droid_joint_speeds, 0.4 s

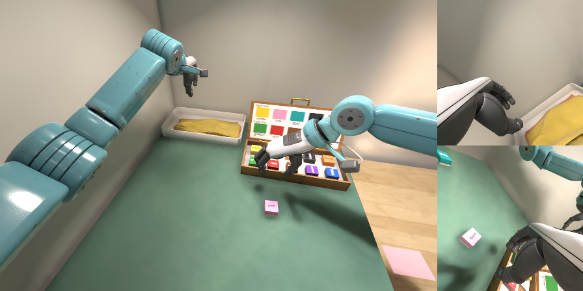R joints 98 49 -92 100 101 -49 -35, 532 -151 70, 16 -2 -99, 20 98 1, 46, tips 15 17 124, 21 77 125, 4 77 126. L joints 88 2 -41 47 22 -61 25, 781 87 192, 33 -4 -94, -94 10 -33, 33, tips 15 -23 124, 21 -71 125, 4 -71 125. Torso joints 256. Base. Head 0 40. Camera 174 0 460, 76 0 -64, 0 -100 0

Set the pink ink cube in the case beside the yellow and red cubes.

[-0.05, 0.16, -0.06, 0.57, -0.33, 0.08, 0.39, 0.52, 0.000, 0.000, 0.000, 0.000, 0.000, 0.000, 0.000, 0.000, 0.000, 0.00, 0.00, 0.00, -0.01, 0.00, 0.00, 0.00, 0.66, 0.000, 0.000, 0.000, 0.000, 0.000, 0.000, 0.000, 0.000, 0.000, 0.000, 0.000, 0.000, 0.000, 0.00, 0.00]
